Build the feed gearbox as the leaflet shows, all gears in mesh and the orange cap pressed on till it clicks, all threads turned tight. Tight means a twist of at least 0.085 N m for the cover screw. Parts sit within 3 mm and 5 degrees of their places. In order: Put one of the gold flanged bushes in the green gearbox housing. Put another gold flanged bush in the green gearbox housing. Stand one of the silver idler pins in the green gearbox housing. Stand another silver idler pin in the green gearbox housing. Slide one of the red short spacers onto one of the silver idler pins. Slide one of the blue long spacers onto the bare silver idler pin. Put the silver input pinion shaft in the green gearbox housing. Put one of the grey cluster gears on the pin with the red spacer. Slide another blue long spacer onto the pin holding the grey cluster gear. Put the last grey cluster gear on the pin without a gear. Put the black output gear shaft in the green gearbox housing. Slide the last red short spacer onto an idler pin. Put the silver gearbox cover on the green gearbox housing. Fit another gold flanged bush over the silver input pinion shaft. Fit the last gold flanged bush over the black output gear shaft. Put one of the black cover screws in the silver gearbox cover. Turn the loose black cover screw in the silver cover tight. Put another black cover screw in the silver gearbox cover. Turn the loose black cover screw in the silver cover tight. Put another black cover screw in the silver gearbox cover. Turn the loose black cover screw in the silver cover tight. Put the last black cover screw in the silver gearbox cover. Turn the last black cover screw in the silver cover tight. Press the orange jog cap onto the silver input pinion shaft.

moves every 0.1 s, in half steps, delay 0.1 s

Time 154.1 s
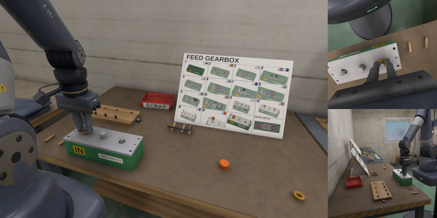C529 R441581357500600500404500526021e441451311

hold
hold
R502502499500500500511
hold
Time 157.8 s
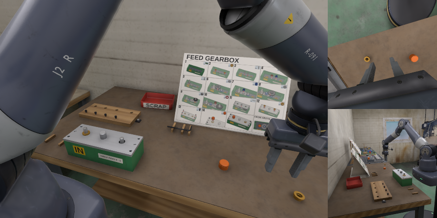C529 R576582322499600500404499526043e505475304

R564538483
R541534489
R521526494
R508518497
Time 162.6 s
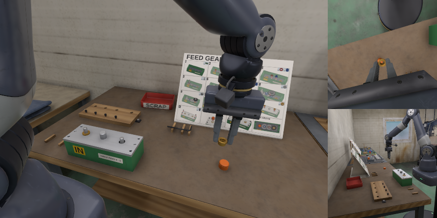C529 R535565332501600500404501526022e473455304

R394494531501500502500
R393496529
R395498528
R396502530
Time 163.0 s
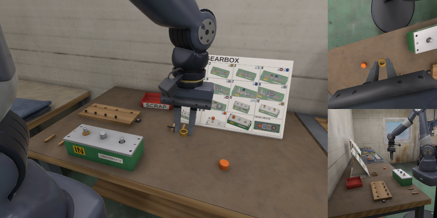C529 R512564338501600500404501526022e458450301

R396506530
R396510530
R398514529
R410520527
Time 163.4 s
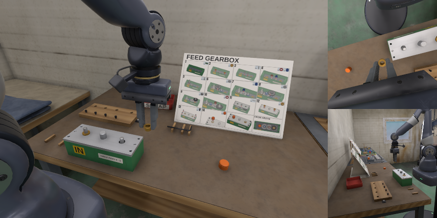C529 R489565344501600500404501526022e448448297

R427526523
R452526514
R476524509
R491520505
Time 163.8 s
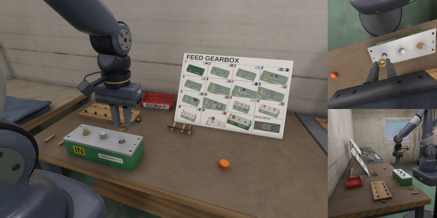C529 R472570349501600500404501526022e446448298

R498514501501500502500
R500506500
hold
hold
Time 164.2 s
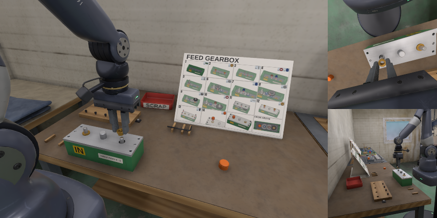C529 R471573349500600500404500526022e447449301

hold
hold
hold
R504500499
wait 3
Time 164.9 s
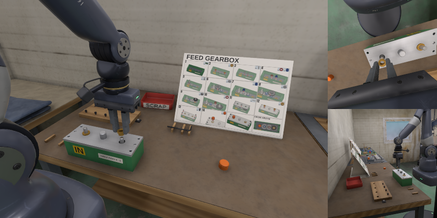C529 R471573349500600500404500526022e447449301

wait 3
R499510498
R499518496
R499520498
R499518498
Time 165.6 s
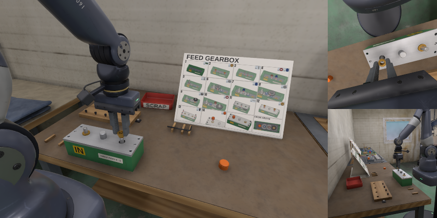C529 R471575349500600500404500526022e448449303

R502520499
R502518499
R500518500
R499518498
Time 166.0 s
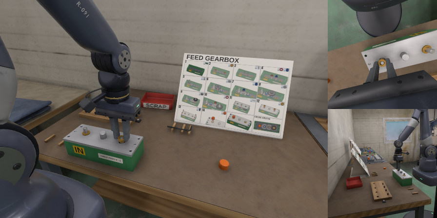C529 R471580349500600500404500526022e450450307

hold
hold
R500502500
hold
R500502500500500500511
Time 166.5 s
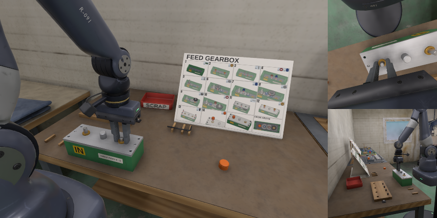C529 R471582349500600500404500526022e451451309

hold
hold
hold
hold
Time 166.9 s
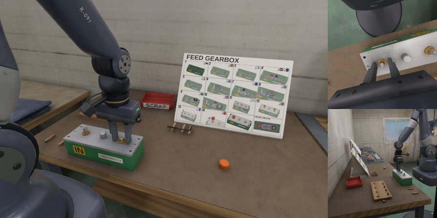C529 R471582349500600500404500526033e452451309

hold
R500476500
R498454505500496500500
R491452527500478500500
R481464554500458500497
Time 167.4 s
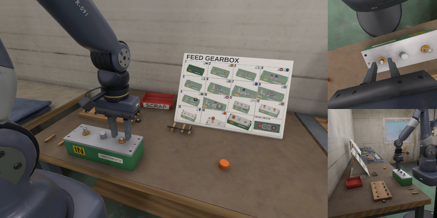C529 R471577349500600500403500525033e449450304

R474478574500442500500
R470492581500434500500
R469502584500432500500
R470508586501432502500
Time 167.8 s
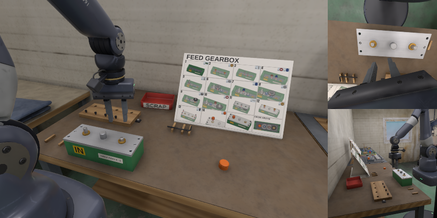C529 R465572364501600500401500485033e448450309

R470514586501434502500
R470520586503434501500
R470528586502432499500
R470534581502434499500
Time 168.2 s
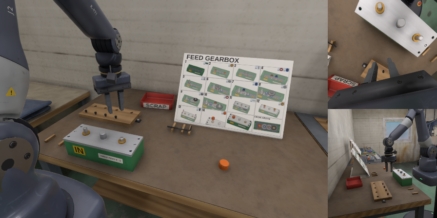C529 R458575383500600499422500438030e448455325

R474538569501444502500
R481540554501458502500
R489536534502472499500
R497526514502486499500
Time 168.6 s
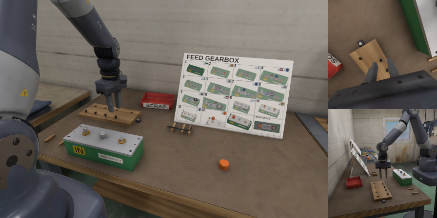C529 R452584399500600499455499411030e447464340

R500516504
R500512500
hold
hold
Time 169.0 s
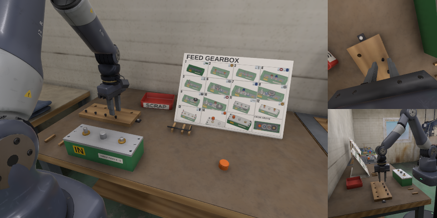C529 R451588401500600500461500408030e447466344

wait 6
R501498497
hold
hold
hold
hold
hold
R499508498
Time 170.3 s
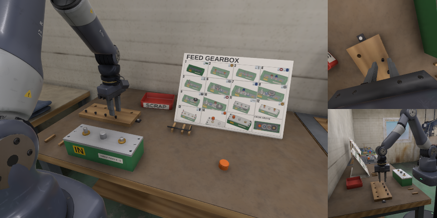C529 R451588401500600500460500408030e447466344

R499518498
R499522498500498500500
R499518498
R499510498
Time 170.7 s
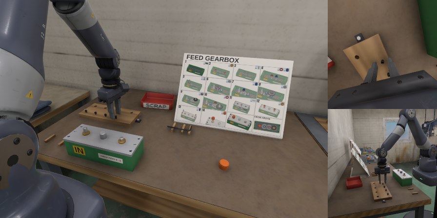C529 R451592401500600500461500408030e447468346

hold
hold
R501498497500500500470
hold
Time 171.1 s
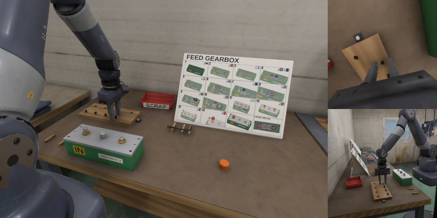C529 R451593401500600500461500408030e447469347

hold
hold
hold
hold
